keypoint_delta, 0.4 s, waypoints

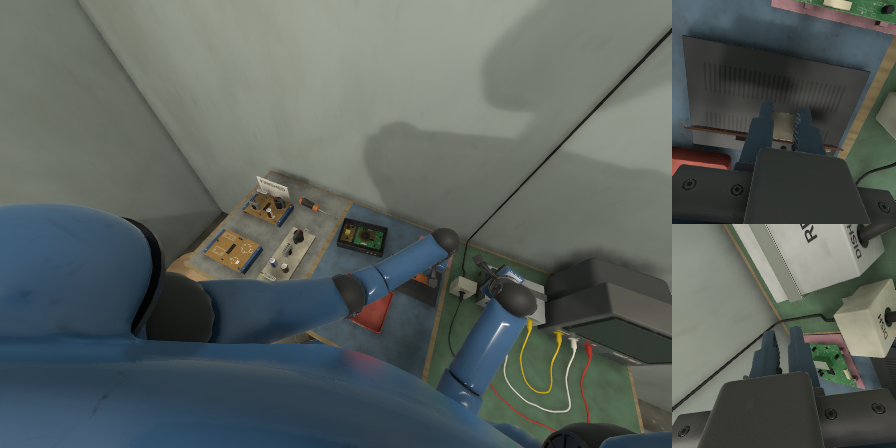R 496 676 266, 42 73 54, -57 68 -46, 13. L 305 760 318, 2 100 4, 90 0 -43, 23. Base. Camera 1622, 0 83 56, 100 0 0

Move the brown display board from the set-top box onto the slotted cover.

R500500500 L499511498481501511521500492 B500500500
